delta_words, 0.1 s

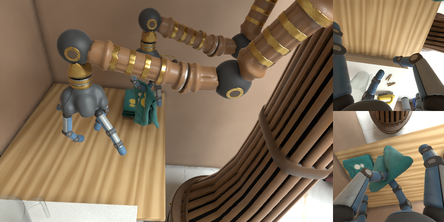R -30 523 784, 0 100 1, -85 0 -53, 4, tips 0 -13 174, 115 0 177, 0 10 172, -116 0 177. L -188 514 489, 0 100 0, 58 0 82, 43, tips 0 31 179, 146 0 157, 0 -31 178, -146 0 157. Camera 827, 7 63 77, 99 -12 0

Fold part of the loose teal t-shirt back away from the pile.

R left 2 up 1 away 7 tipaway 1 cw 8 tipleft 1 close 4t500504497i501500500m500494496r500500500 L right 0 open 1t500500500i499500501m500501500r500500500
